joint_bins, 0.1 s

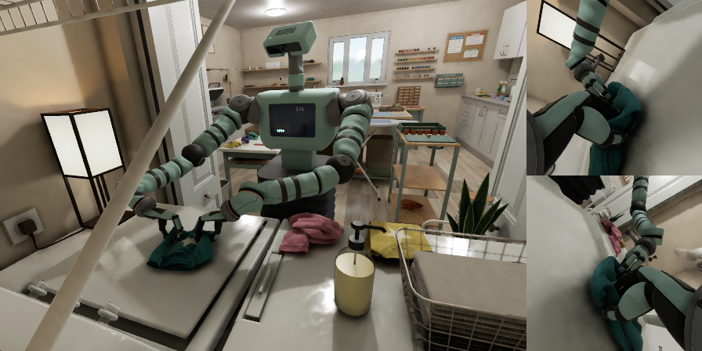R joints 52 29 -8 36 122 -112 -77, 566 -233 29, 20 32 -93, -25 93 27, 11, tips 11 25 104, 18 51 105, 4 46 105. L joints 61 10 -57 59 86 -39 -35, 544 -135 30, 30 -24 -92, -13 95 -29, 15, tips 13 -24 105, 17 -53 105, 3 -50 106. Torso joints 342. Base. Camera 1065 296 470, -86 -38 -35, -38 92 -6

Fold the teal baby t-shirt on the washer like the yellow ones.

128 128 128 128 129 128 129 0 128 128 128 128 128 128 128 127 128 128 127 129 126 130 128 125 16 128 127 128 128 130 128 128 129 128 128 128 128 128
